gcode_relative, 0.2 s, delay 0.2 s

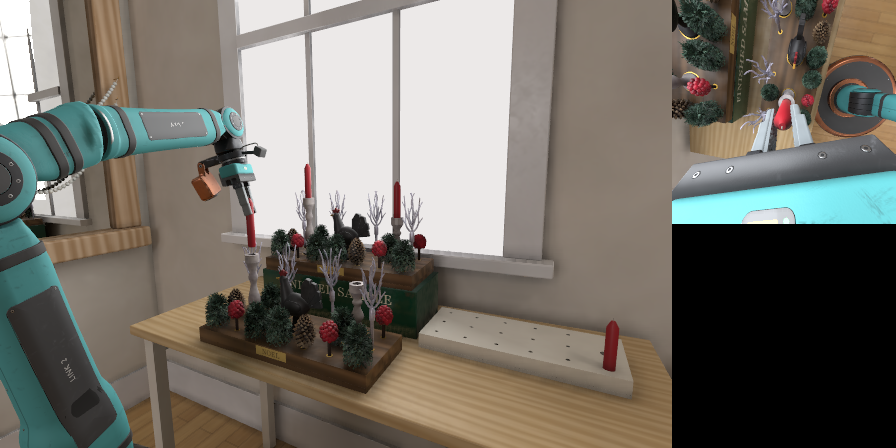R 455 69 345, 13 -23 -96, -87 -50 0, 20. Camera -162 -694 445, 78 60 -15, 61 -79 -2

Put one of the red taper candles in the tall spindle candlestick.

G91 G1 X-0.3 Y0.5 Z-1.1 A0.0 B0.0 C0.0 S9.6
